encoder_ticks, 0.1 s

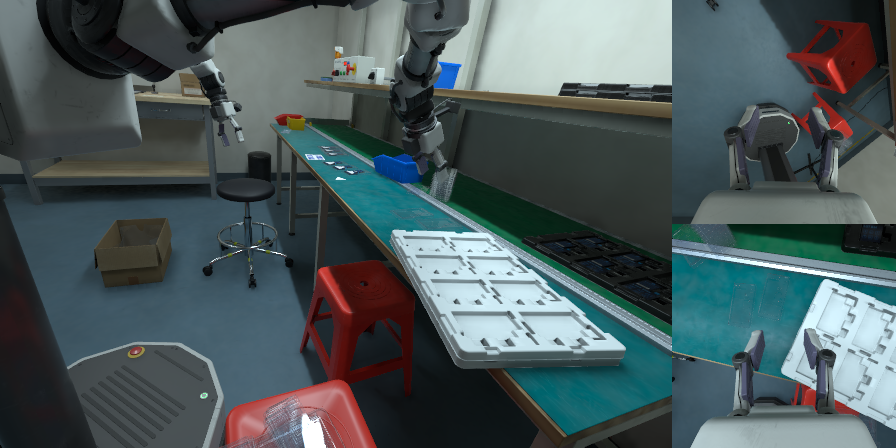R joints 157 71 108 63 42 -105, 536 -599 931, 52 -26 -81, -51 -86 -6, 50. L joints 117 -2 75 30 -43 -18, 666 161 878, 5 -33 -94, 5 -94 33, 62. Torso joints 639. Camera -229 -709 1104, 83 38 -41, 45 -89 8
3837,2859,3275,2762,2531,854,50,3383,2030,2900,2394,1563,1844,62,639

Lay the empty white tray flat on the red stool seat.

3779,2854,3165,2579,2364,1049,50,3355,2018,2927,2607,1569,1691,62,639
